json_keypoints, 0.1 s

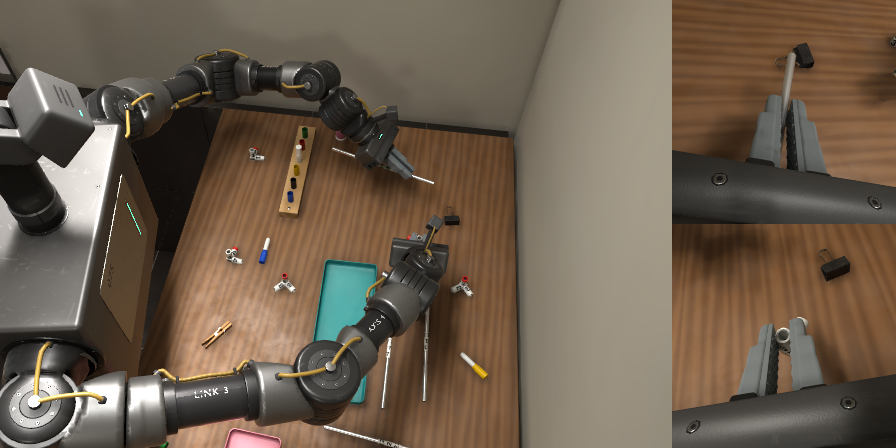R 647 194 885, 17 78 -60, 98 -21 0, 11. L 639 374 893, 71 -35 -62, -45 -89 -1, 7. Base. Camera 438 -540 2022, 3 57 -82, 100 -4 0
{"right": {"points": [626.6, 100.0, 956.6, 631.6, 197.1, 884.6, 662.3, 190.5, 884.6]}, "left": {"points": [554.1, 415.5, 966.6, 632.9, 361.7, 892.5, 644.9, 385.7, 892.7]}, "base": [0.0, 0.0, 0.000]}

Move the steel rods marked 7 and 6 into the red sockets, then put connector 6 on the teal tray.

{"right": {"points": [634.8, 94.0, 961.4, 646.1, 189.8, 889.4, 665.6, 185.4, 889.4]}, "left": {"points": [534.9, 382.8, 964.7, 603.8, 317.7, 890.4, 615.9, 333.7, 890.3]}}
